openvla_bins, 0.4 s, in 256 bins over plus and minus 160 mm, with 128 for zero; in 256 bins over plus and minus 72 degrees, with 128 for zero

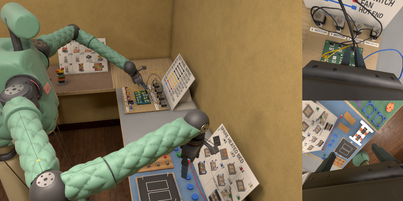R 151 246 1084, -2 82 56, -49 49 -72, 110. L -45 -102 2131, 52 64 57, 20 56 -81, 14. Base. Camera 1246, 2 -83 -56

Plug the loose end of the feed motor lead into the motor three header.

129 128 129 128 128 128 255 125 158 158 128 131 126 0 128 128 128
